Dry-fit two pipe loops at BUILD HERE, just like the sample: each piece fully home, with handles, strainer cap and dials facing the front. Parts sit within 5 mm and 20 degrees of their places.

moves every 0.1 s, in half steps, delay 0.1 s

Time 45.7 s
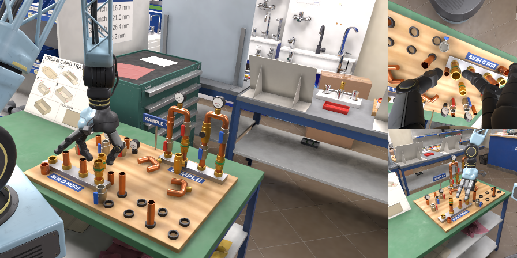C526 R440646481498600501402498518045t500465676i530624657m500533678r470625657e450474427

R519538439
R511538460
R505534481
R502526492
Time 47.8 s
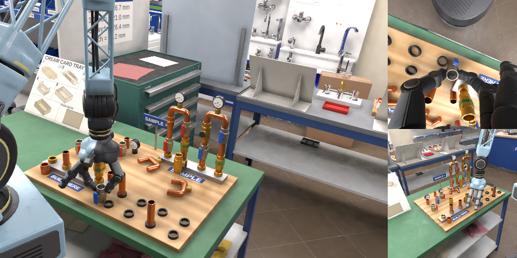C526 R442661471500600500401500516021t500477674i530608670m500521676r470609669e446480436

R446426508499506502500i500493504r500495503
R437418538499508502500
R442420565500510500500i500497501r500498501
R451434586500512500500i500497501r500498501
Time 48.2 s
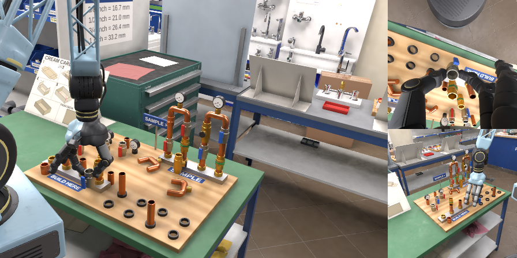C526 R431645475500600500402500521021t500477674i530601674m500521676r470604672e440470426

R460450590499510502500i500497501r500497501e481500507
R470470583499508502500i500496502m500461480e488510521
R478486571i500495502r500497501e494518527
R487506544r500496502
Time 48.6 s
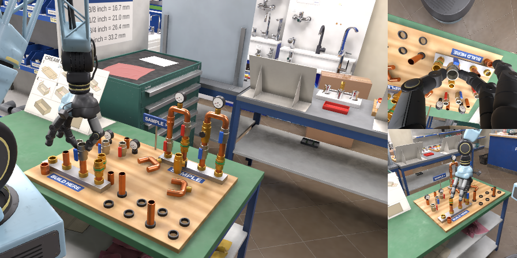C526 R422636493500600500404500528021t500477674i530597675m500521676r470601674e437472429

R496518522i500498501r500495502
R500516506
Rr500496501
hold
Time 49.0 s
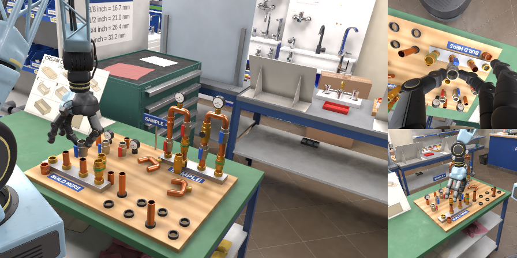C526 R421639498499600500404499528021t500477674i530595676m500521676r470596676e437475433

hold
hold
R500502500498498501500
R499506502493496502500
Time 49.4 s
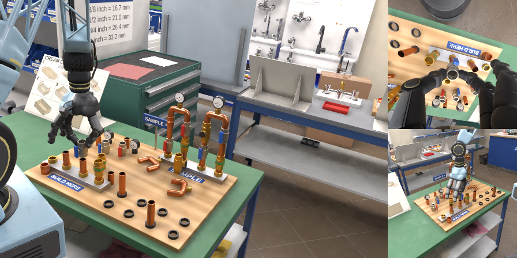C526 R421639498499600500404499528021t500477674i530595676m500521676r470594676e437475433

R501510502491496504500
R501510504491496502500
R500508500496498501500
R498508499
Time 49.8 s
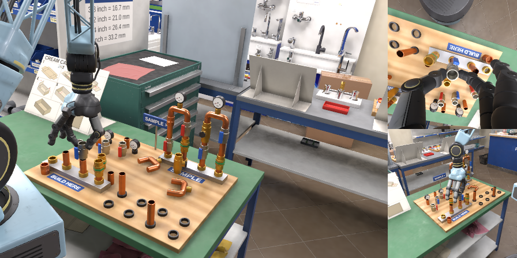C526 R421641498498600494403499525021t500477674i530595676m500521676r470594676e440478436

R500508500
R500506500
R500506500
R500508500
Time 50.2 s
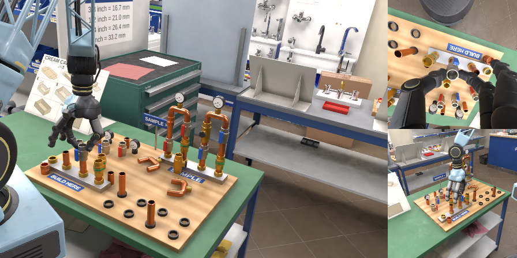C526 R421642498498600494403499525021t500477674i530595676m500521676r470594676e440479438

R500510500
R500510500
R500510500
R500508500
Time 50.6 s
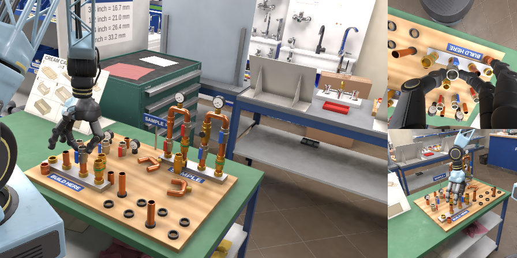C526 R421645498498600494403499525021t500477674i530595676m500521676r470594676e440480439

R501506498
R501504498
hold
hold
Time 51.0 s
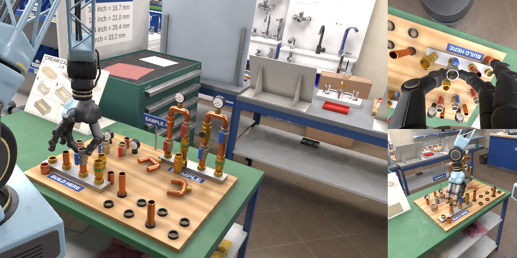C526 R421646498498600494403499525021t500477674i530595676m500521676r470594676e440481440

Rt500512496m500479492
Rt500499500m500499500
Rm500501500
hold
Rt500499500
Ri500502499m500501500r500502499
Rt500496500i500504498m500503500r500504498
Rt500496500m500504500
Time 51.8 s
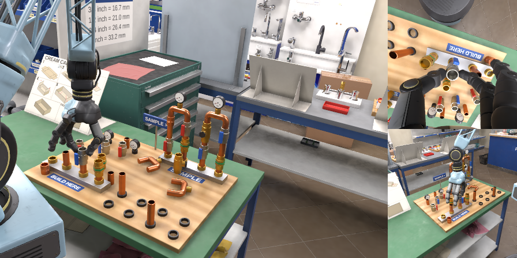C526 R421646498498600494403499525028t500474674i530596676m500525677r470595675e440481440

Ri500504498r500504498
Rt500497501i500514492m500503501r500513493
R500492500t500495501i500518489m500504501r500520488
R500478500i500518488m500504501r500519488
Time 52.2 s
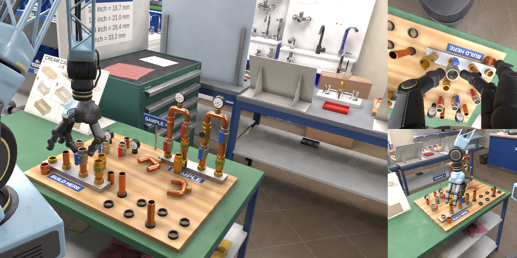C526 R421646498498600494403499525036t500470675i530609669m500529677r470608669e440481440

R500468515t500499501i500515488m500501501r500517488
R498468537i500511492
R497482568500502500500
R495500598502506501500m500499500
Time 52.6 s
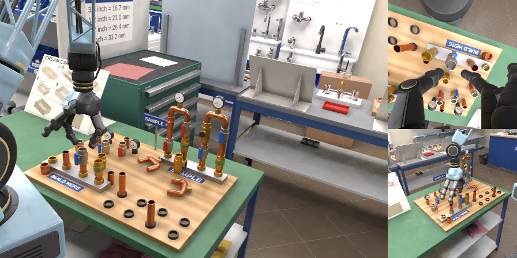C526 R421640506498600494403499526039t500468676i530624657m500530678r470624657e440480439

R494516617502508499500
R494524623505508497500
R493528621505508497500
R495532621507510498500
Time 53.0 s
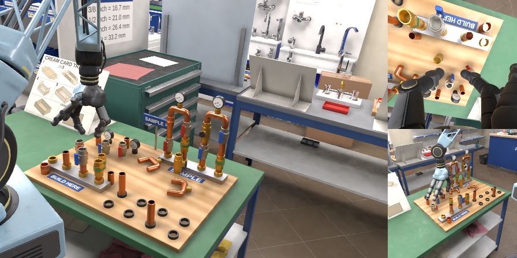C526 R419644532498600496405500531038t500469676i530625657m500530678r470624657e438494453

R494536617507510498500
R495538607506508500500
R495538592506506500500
R498538574
